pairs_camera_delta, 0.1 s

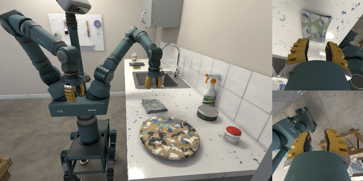R -288 29 658, -1 91 41, -26 40 -88, 38. L 106 -29 856, 0 91 41, -97 10 -23, 45. Camera 486, 1 -91 -41

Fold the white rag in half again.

R: grip=-2 | L: position x=-4 y=+28 z=-2 grip=-15
